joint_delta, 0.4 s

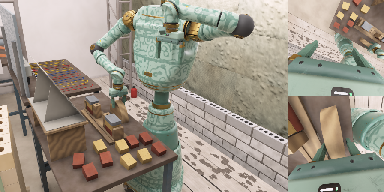R joints 37 45 -92 117 61 -89 35, 227 -174 86, 0 0 -100, -96 29 0, 62. L joints 117 65 -92 130 153 -122 108, 316 264 504, 1 0 -100, 0 -100 0, 110. Torso joints 473. Base. Camera 1200 895 800, -69 -60 -41, -67 75 2

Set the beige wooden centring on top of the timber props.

R489491498472481524484474 B500500500
